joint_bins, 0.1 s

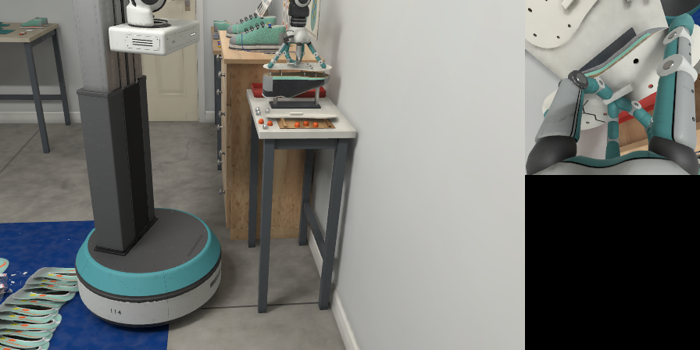R joints -29 36 101 1 43 -81, 539 279 980, 0 0 -100, -34 94 0, 10, tips 0 -13 132, 104 -33 137, 6 11 131, -6 11 132, -105 -34 136. Torso joints 772. Camera 830 -1531 1379, -20 88 -43, 97 23 3

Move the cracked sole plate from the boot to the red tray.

126 128 127 127 129 131 0 128 128 128 128 128 128 128 128 128 128 128 128 128 128 128 128
